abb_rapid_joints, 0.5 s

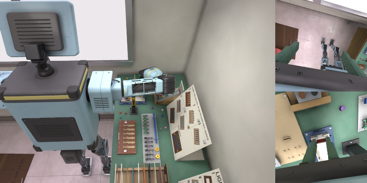R joints 89 85 -113 110 -100 66 -63, 278 -485 66, -13 0 -99, -99 1 13, 24. L joints -17 146 38 97 137 -83 36, 418 261 475, 0 0 -100, 0 -100 0, 110. Torso joints 512. Base. Camera -574 -401 1146, 63 -2 -77, -3 -100 0
T_ROB_R: MoveAbsJ [88.9,85.5,-113.0,109.9,-99.6,66.3,-62.9], vmax, fine, tool0;
T_ROB_R: g_MoveTo 24.3;
T_ROB_L: MoveAbsJ [-17.4,145.5,38.4,97.3,137.4,-82.7,35.9], vmax, fine, tool0;
T_ROB_L: g_MoveTo 110.0;
Set_torso [512.2];
Set_base [0.0,0.0,0.0];

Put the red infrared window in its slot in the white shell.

T_ROB_R: MoveAbsJ [87.1,83.6,-113.7,107.9,-99.7,64.1,-62.7], vmax, fine, tool0;
T_ROB_R: g_MoveTo 21.6;
T_ROB_L: MoveAbsJ [-17.3,145.5,38.4,97.4,137.4,-82.7,35.9], vmax, fine, tool0;
Set_base [-0.2,0.1,0.0];
